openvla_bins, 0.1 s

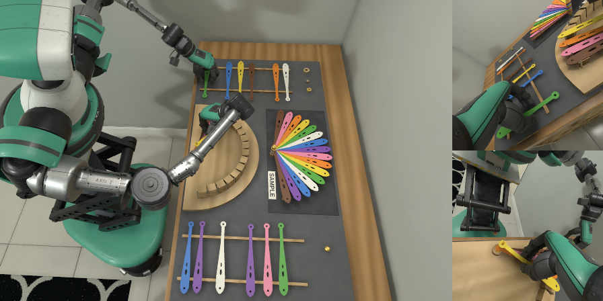R -52 -63 1093, -2 55 83, -77 -54 34, 8, tips 14 33 125, 24 56 126, 6 56 126, -10 41 61, -21 40 55. L -79 -277 1267, 1 52 85, -100 -6 5, 21, tips 15 -29 125, 24 -64 126, 7 -64 125, -10 -41 66, -21 -39 60. Base. Camera 1768, -1 -53 -85

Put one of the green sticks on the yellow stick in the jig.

128 129 130 128 128 128 0 128 126 129 128 128 128 128 128 128 128 128 128 128 128 128 128 129 130 128 128 128 56 128 128 128 128 128 128 128 128 128 128 128 128 128 128 128 128 128 128
